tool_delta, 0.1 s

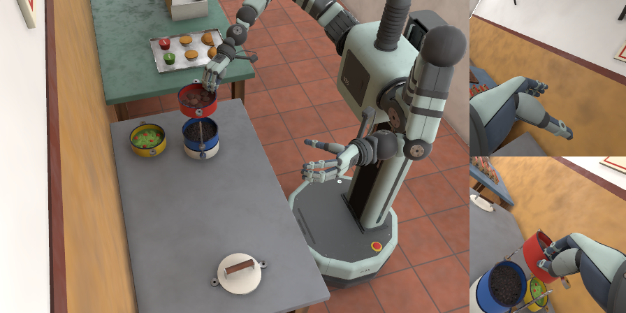R -70 924 1090, -25 88 -40, -48 -47 -74, 0, tips 14 33 104, 19 44 105, 3 40 104, -10 41 102. L 163 718 630, -99 -1 17, 16 21 96, 81, tips 13 10 103, 18 -89 104, 3 -89 105, -11 -90 102. Base. Camera 1158, 0 75 66, 100 0 0

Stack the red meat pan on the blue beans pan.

R499492514500500499500t499529484i497483491m501494496r501494498 L500500500
